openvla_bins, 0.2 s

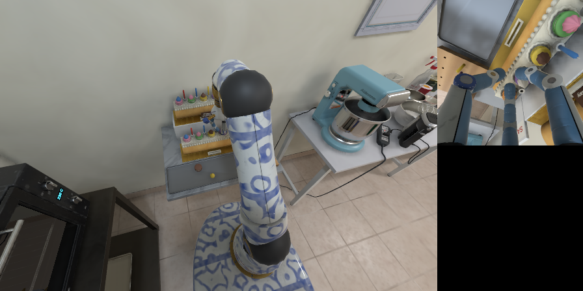R 13 -76 785, 0 63 78, -25 -75 61, 18, tips 0 -17 146, 15 8 147, -15 8 147. Base. Head -14 51. Camera 724, 0 -63 -78

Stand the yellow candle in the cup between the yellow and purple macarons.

158 151 132 128 128 128 32 128 128 128 128 128 128 128 128 128 128 128 128 128 128
